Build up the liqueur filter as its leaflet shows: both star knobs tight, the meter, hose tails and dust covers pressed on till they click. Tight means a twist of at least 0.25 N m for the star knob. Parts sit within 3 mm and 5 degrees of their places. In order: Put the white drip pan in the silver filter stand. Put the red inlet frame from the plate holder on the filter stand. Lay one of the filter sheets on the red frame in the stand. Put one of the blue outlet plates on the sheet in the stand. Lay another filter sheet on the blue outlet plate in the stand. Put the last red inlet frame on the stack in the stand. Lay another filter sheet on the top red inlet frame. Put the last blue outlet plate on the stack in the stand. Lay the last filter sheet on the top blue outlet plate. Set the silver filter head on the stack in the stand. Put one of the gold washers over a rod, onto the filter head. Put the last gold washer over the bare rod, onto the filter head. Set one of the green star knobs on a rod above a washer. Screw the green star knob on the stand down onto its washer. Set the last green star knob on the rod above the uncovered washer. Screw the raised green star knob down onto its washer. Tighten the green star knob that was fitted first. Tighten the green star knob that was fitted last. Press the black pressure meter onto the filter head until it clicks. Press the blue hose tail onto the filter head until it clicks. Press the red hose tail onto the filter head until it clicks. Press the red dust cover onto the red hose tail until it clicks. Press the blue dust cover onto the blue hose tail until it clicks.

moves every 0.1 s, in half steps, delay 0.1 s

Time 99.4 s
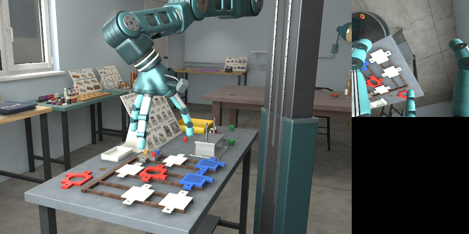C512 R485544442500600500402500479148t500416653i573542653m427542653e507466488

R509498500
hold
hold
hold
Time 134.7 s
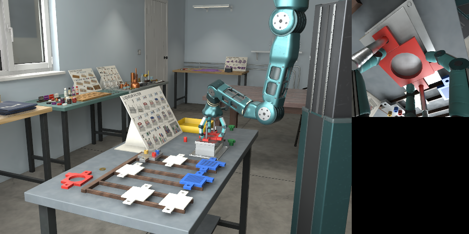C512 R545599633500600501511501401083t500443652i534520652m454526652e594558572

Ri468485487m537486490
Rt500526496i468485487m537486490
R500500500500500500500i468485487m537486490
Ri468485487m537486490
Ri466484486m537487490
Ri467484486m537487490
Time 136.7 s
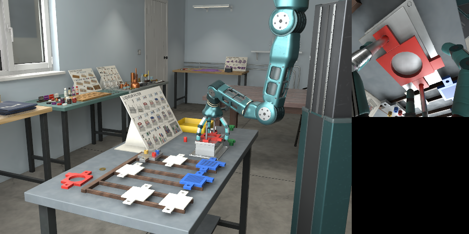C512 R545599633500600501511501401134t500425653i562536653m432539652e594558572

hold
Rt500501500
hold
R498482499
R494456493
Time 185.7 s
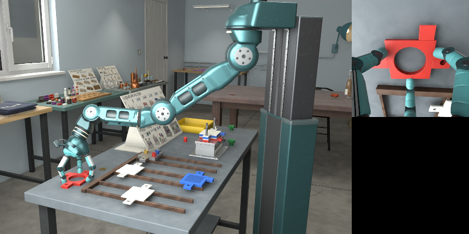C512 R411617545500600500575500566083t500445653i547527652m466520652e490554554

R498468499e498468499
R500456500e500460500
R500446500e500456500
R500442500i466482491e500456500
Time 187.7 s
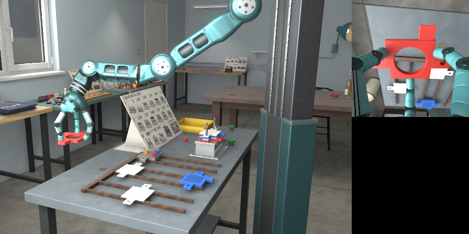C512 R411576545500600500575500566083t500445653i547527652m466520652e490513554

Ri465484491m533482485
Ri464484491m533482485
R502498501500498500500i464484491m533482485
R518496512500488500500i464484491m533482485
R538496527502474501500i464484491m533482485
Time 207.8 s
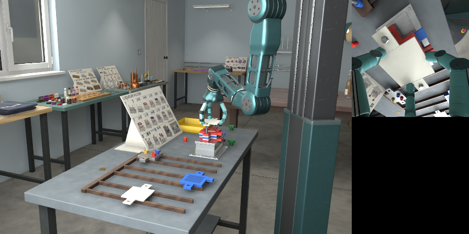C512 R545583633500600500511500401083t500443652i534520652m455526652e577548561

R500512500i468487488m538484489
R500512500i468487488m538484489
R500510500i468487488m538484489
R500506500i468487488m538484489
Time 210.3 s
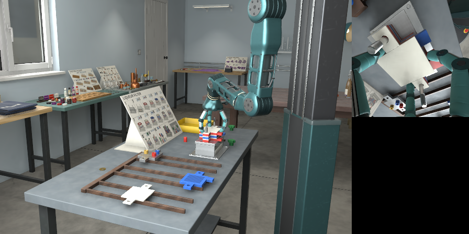C512 R545592633500600500510500401100t500435652i543525652m448530652e578548559

R500500500t500489500i519511500m489507500
Rt500497500
Rt500502500
Rt500504500
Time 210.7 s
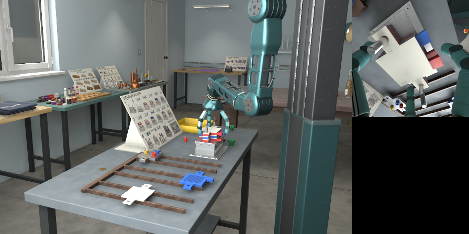C512 R545592633500600500510500401127t500428652i562536652m438536652e578548559

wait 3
R499496497
R492480488
R480466470
R458474440
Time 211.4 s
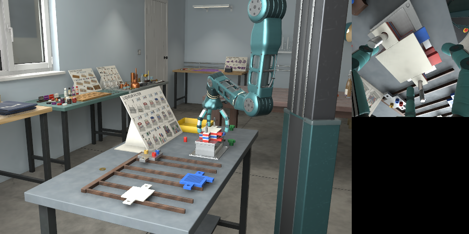C512 R543588630500600500510500401127t500428652i562536652m438536652e578548559

R437492410
R429500393499498502500
R429504387
R440508383497498501500
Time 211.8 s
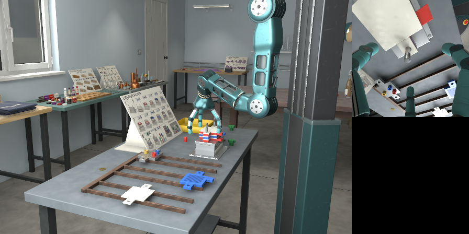C512 R529587609500600501511501401127t500428652i562536652m437536652e583548554

R449514380
R462520375497498501500
R473526370
R485530371
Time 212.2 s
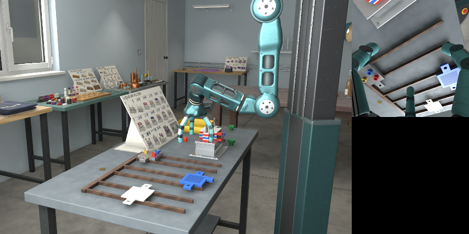C512 R521590583500600501512501401127t500428652i562536652m437536652e587547555

R494534370
R502536372498498499500
R506538373
R507536382496498500500
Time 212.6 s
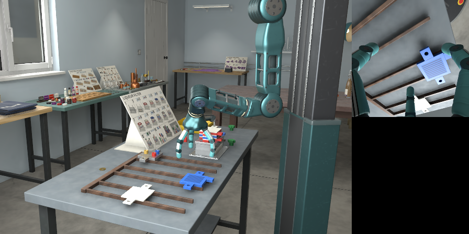C512 R520597559499600502513502401127t500428652i562536652m437536652e587547558

R504530394
R504522422
R502516447
R502508475
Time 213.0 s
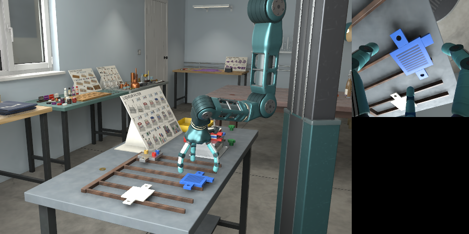C512 R522603539499600501514501401127t500428652i562536652m437536652e580548557

hold
hold
R500504500i499500500m501500500
R498526499t500506500i495497500m505497500
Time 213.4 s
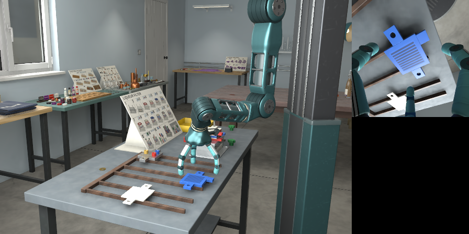C512 R522603538499600500514500401127t500428652i562536652m438536652e580548556

R496546500501500498500t500511500i490494500m510494500
R496552500t500511500i489494500m511494500
R496546500500502500500t500508500i489494500m511494500
R498528499t500505500i489494500m511494500
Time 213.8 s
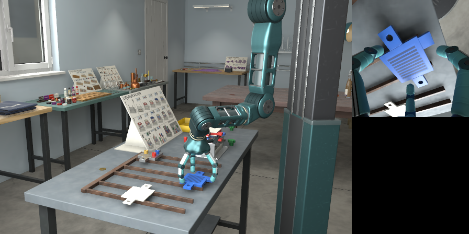C512 R521613538500600500513500401103t500440652i551529652m449530652e579548556

Rt500504500i489494500m511494500
Rt500505500i489494500m506497500
Rt500494500i490494500m498501500
Ri490494500
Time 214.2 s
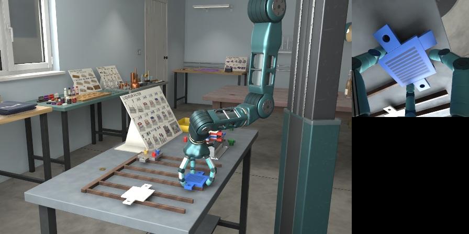C512 R521614538500600500513500401089t500441653i539522652m453527653e578548555

Rt500505500i496498499m506496500
Rt500520499i484491495m521488497
Rt500531496i473485489m534480491
Rt500530495i468482486m536479488
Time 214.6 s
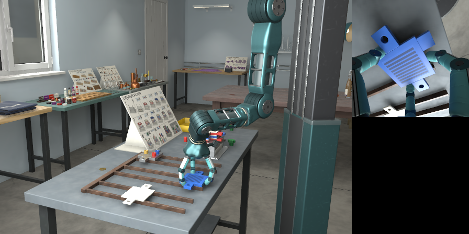C512 R521614538500600500513500401084t500443652i535520652m455526652e578548556

hold
hold
Rm536480489
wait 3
R500474504
R503446514
R511432543
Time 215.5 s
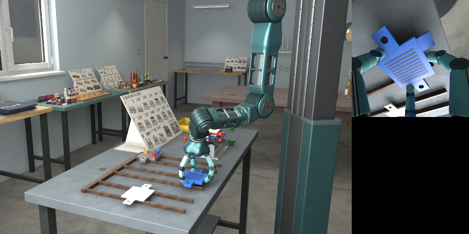C512 R521611538500600500513500401083t500443652i535520652m455526652e579548556

R519430575
R523426591
R526426597
R526426597
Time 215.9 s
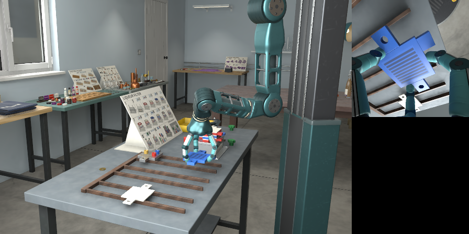C512 R525595554500600499513499401083t500443652i535520652m455526652e587547559

R525428599i469483487m536481489
R525434603i469483487m536481489
R525442607503502499500i469483487m536481489
R528454613i469484487m536481489
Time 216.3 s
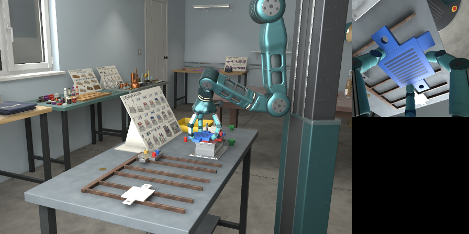C512 R531579578500600499512499401083t500443652i535520652m455526652e594547555

R528464617i469484487m536481489
R529474620i469484487m537481489
R528484622i469484487m537481489
R528496623i469484487m537481489
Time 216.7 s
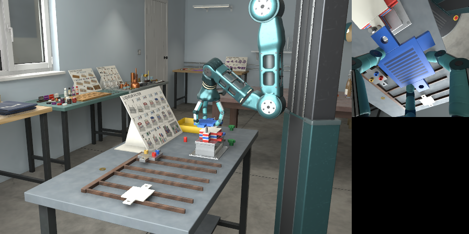C512 R537574600500600499512499401083t500443652i535520652m455526652e589547551

R528506623502502501500i469484487m537481489
R527510615i469484487m537481489
R524510600i469484487m537481489
R517506576i469484487m537482489
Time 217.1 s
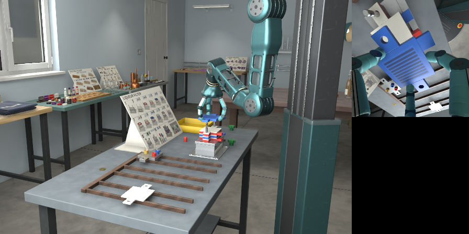C512 R543575624500600499511499401083t500443652i535520652m455526652e579548558

R510504549i469484487m537482489
R503502525i469484487m537482489
Ri469484487m537482489
R500500500i469484487m537482489
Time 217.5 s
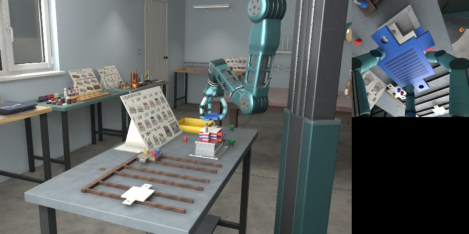C512 R545576633500600499511499401083t500443652i535520652m455526652e575547564

Ri469484487m537482489
Ri469484487m537482489
R500504500i469484487m537482489
R498508499i469484487m537482489
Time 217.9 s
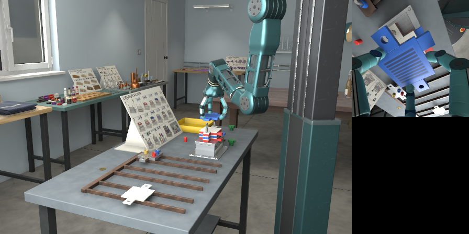C512 R545576633500600500511500401083t500443652i535520652m455526652e576547564

R499510497i469485487m537482489
R501510498i469485487m537482489
R500510500i469485487m537482489
R500508500i469485487m537482489
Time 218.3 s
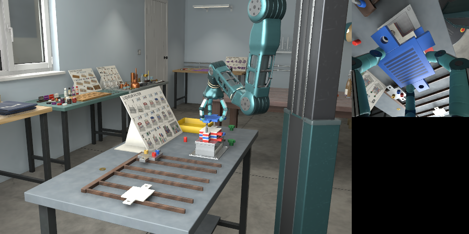C512 R545578633500600499511500401083t500443652i535520652m455526652e576547563

R500508500i469485487m537483489
R500510500i469485487m537483489
R500510500i469485487m537483489
R500508500i469485487m538483489
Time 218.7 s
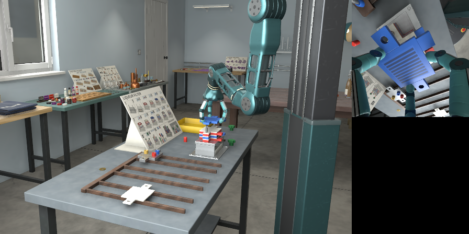C512 R545581633500600500511500401083t500443652i535520652m455526652e577548562

R500504500i469485487m538483488
Ri469485487m538483488
Ri469485487m538483488
Ri469485487m538483488
R500500500i469485487m538483488
R501506498i469485487m538483488
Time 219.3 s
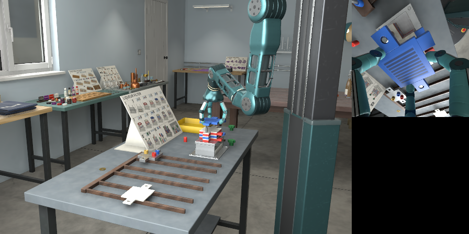C512 R545581633500600500511500401083t500443652i535520652m455526652e577548562

R501510498500502500500i469485487m538483488
R500512500i469485487m538484488
R500510500i468485487m538484488
R500510500i468485487m538484488
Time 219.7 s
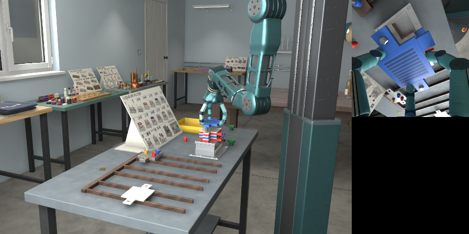C512 R545583633500600499510499401083t500443652i535520652m455526652e577548561

R500510500i468486487m538484488
Ri468486487m538484488
Ri468486487m538484489
Ri468486487m538484489
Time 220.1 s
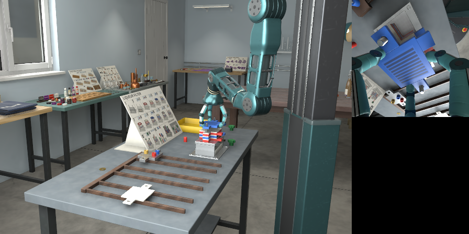C512 R545585633500600500510500401083t500443652i535520652m455526652e577548561

Ri468486487m538484489
R500502500i468486487m538484489
R500512500i468486487m538484489
R500524500i468486487m538484489
R500524500i468486487m538484489
R501516498i468486487m538484489
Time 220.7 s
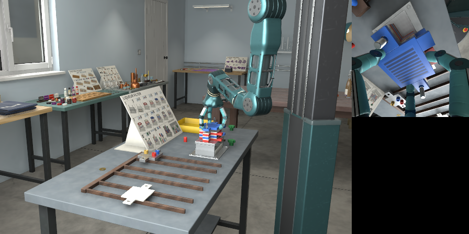C512 R545589633500600499510499401083t500443652i535520652m455526652e578548560

R500506500i468486487m538484489
R500502500i468486487m538484489
Ri468486487m538484489
Ri468486487m538484489
Rt500521497i475489491m529487493
Rt500507500i491496498m510496499
Rt500499500i501500500m499500500
Rt500499500
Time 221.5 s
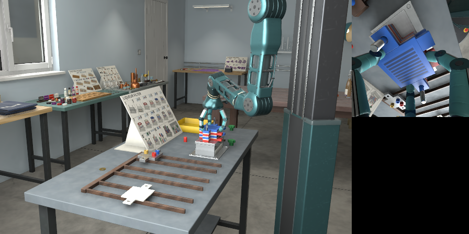C512 R545590633500600500510500401084t500442652i535520652m454526652e578548560

Rt500498500i501501500m499501500
Rt500498500i501501500m498501500
Rt500495500i506503500m495503500
Rt500488500i517510500m490506500
Rt500485500i523513500m486508500
Rt500488500i520512500
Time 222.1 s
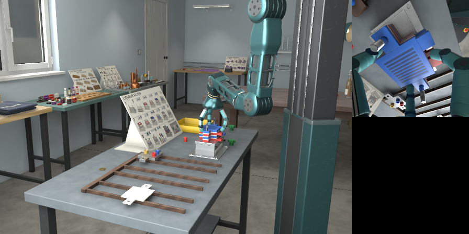C512 R545590633500600500510500401113t500429652i551529653m444532653e578548560

Rt500495500
Rt500501500
Rt500504500
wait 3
R499498497
R494480489500498500500
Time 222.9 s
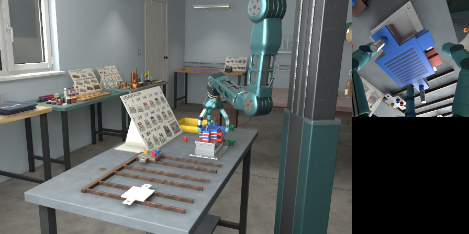C512 R545590633500600500510500401127t500428652i562536652m438536652e578548560

R485462474500494500500
R463462442500484500500
R444476410500476500500
R434486391500472500500
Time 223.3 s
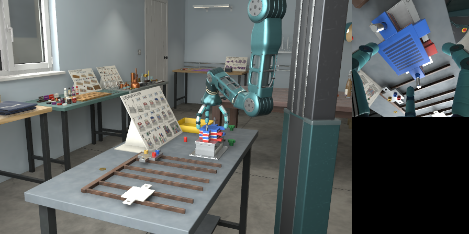C512 R541584627500600500516500401127t500428652i562536652m438536652e579548558

R432494386500472500500
R431502388497472501500
R430510390497472501500
R431516388497470501500
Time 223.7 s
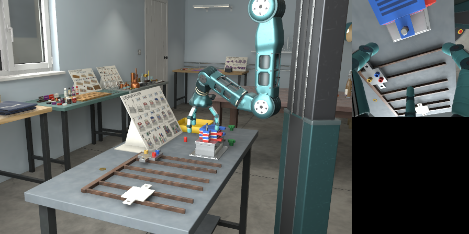C512 R527582604500600501535501406127t500428652i562536652m438536652e585548553

R431520388497470501500
R429524387497472501500
R429526387497472501500
R429528387497472501500
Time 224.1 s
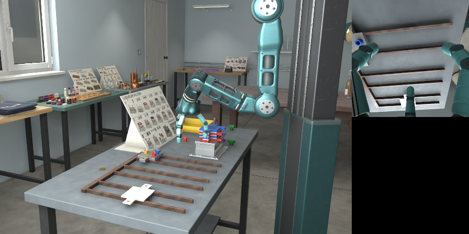C512 R511587577500600501556501417127t500428652i562536652m438536652e583548556

R429528389497470501500
R429528389497470501500
R431530388497472501500
R431530388497472501500
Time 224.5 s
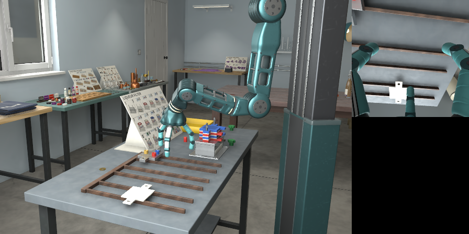C512 R496593554500600501572500431127t500428652i562536652m438536652e571547554

R431528388498472499500
R429528389498472499500
R430528390499472502500
R436526396499474502500
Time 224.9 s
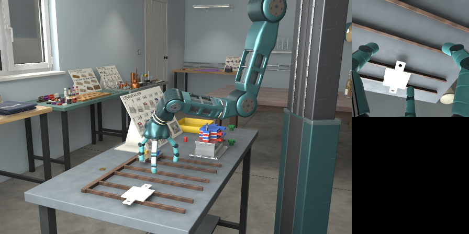C512 R482599531501600501585500447127t500428652i562536652m438536652e555543545

R443522408497476501500
R455516430497482501500
R471512454497488501500
R485506479
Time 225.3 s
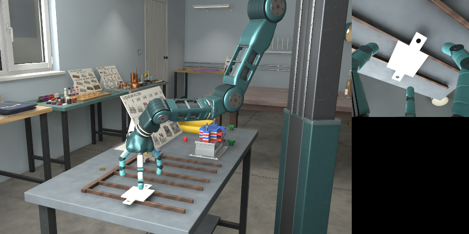C512 R471603513501600501592500461127t500428652i562536652m438536652e544537537

R494502493499498502500
hold
hold
R499524502t500503500i497498500m503498500
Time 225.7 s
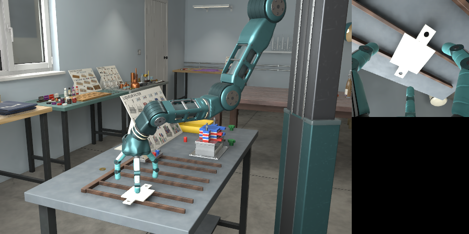C512 R470604511500600500593500462127t500428652i562536652m438536652e544537536

R499546502t500508500i492496500m508496500
R500554500t500511500i489494500m511494500
R499546497t500510500i489494500m511494500
R500526500t500507500i489494500m511494500
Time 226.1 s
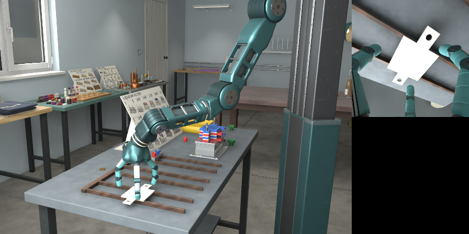C512 R470611512500600500593500462113t500435652i556532652m444532652e542536535

Rt500504500i489494500m511494500
R500500500t500505500i494497500m506497500
R500500500t500506500i501500500m499500500
Rt500508500
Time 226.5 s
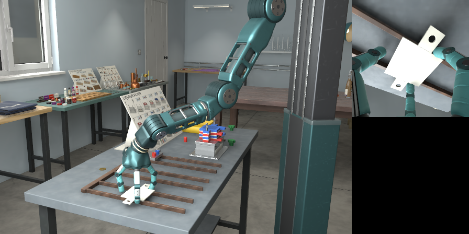C512 R470615511500600500593500462096t500444652i549528652m452528652e541535535

Rt500508500
Rt500511500
Rt500512500
Rt500512500
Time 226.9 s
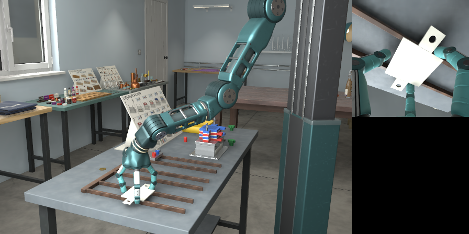C512 R470615511500600500593500462090t500455652i550529652m450529652e541535535

Rt500503499i494496500m506496500
Rt500511497i479488498m521488498
Rt500521493i466481493m534481493
Rt500525491i463479490m536479490
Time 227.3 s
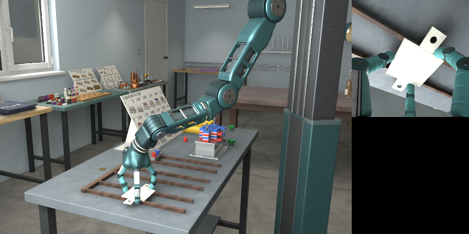C512 R470615511500600500593500462084t500460652i548528652m453527652e541535535

Rt500524492
hold
hold
R501476503500504500500
R505454509500512500500
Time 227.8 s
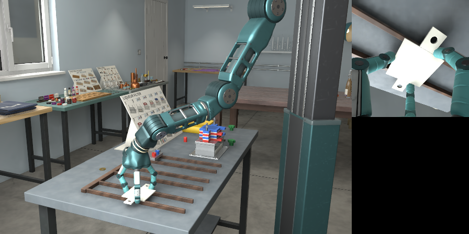C512 R470614512500600500592500462083t500460652i547527652m453527652e541536535

R515456526500536500500
R526470543500562500500
R533478557500580500500
R535476564500592500500
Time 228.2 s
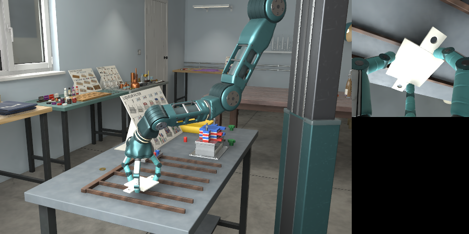C512 R474606518499600500576500435083t500460652i547527652m453527652e545538538

R536474566501596498500
R536474564501596498500
R534474566497594501500
R527474567495592507500
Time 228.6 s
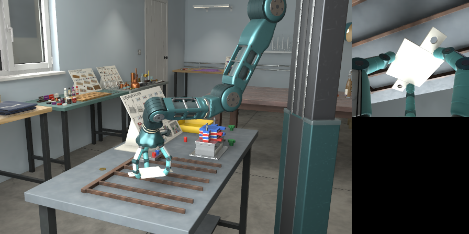C512 R481601530499600500525500403083t500460652i547527652m453527652e545539541

R513472570488584525500
R500468569479574546500
R504466569474572552500
R513464568473574551500
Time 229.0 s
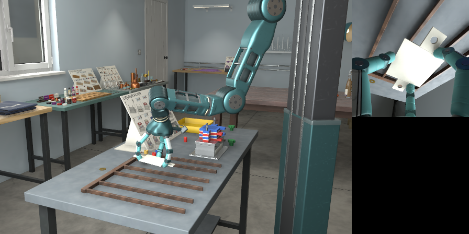C512 R483594545473596494461483410083t500460652i547527652m453527652e557544551

R526466564469578544500
R532468560465578538500
R532472558461580532500
R531476556459582527500
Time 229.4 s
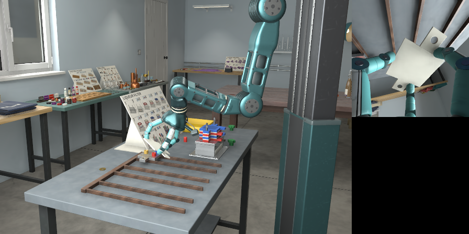C512 R488587559442581497430448451083t500460652i547527652m453527652e574548556

R534480555458582519500
R535482553457582515500
R534482550454582512500
R532482550452582511500
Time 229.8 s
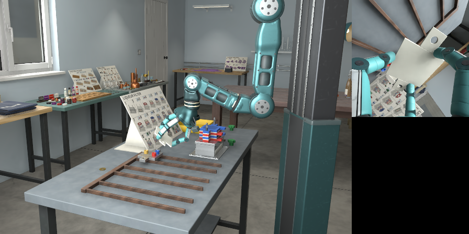C512 R494582571433574511428432515083t500460652i547527652m453527652e583548556

R531484551451580510500
R528482554451580508500
R525482555450580506500
R524480557448578505500
